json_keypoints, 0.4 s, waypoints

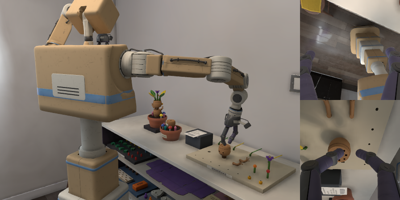R 336 -560 119, 8 18 -98, -91 40 0, 21, tips 0 -19 146, 0 18 147. L 403 243 505, 0 0 -100, 0 -100 0, 126, tips 0 75 146, 0 -74 147. Base. Camera -842 -809 565, 85 49 -20, 50 -87 -1
{"right": {"points": [326.6, -581.6, 236.3, 355.0, -568.2, 118.7, 317.7, -551.6, 118.6], "thumb": [0.0, -19.2, 145.6], "index": [0.0, 18.3, 146.5]}, "left": {"points": [403.1, 243.3, 625.2, 402.9, 170.4, 505.1, 402.9, 316.5, 505.2], "thumb": [0.0, 74.5, 146.0], "index": [0.0, -74.1, 146.5]}, "base": [0.0, 0.0, 0.000]}

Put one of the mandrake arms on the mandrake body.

{"right": {"points": [308.1, -620.1, 183.2, 335.1, -608.6, 65.1, 297.1, -592.7, 65.1], "thumb": [0.0, -19.4, 145.6], "index": [0.0, 18.9, 146.3]}, "left": {"points": [403.8, 243.4, 624.9, 403.6, 170.5, 504.8, 403.6, 316.6, 505.0]}, "base": [0.2, 0.1, 0.000]}
